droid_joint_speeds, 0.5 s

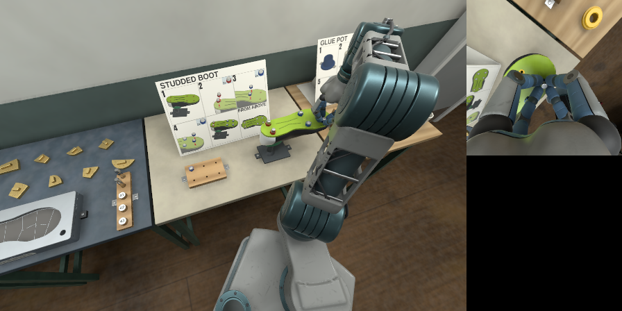R joints -32 30 13 93 -1 74 150, 576 105 990, -1 0 -100, -84 -55 0, 14, tips 0 -17 157, 16 0 157, 0 17 158, -16 0 157. Torso joints 535. Base. Head 25 57. Camera 2 193 1493, 49 23 -84, 43 -90 0

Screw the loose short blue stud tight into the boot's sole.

[-0.07, 0.08, 0.01, -0.02, 0.03, 0.00, 0.56, 0.86, 0.000, -0.017, 0.004, 0.022, 0.000, 0.006, 0.000, 0.027, 0.008, -0.023, 0.000, 0.006, 0.000, 0.000, 0.000, 0.000, 0.00, 0.00]
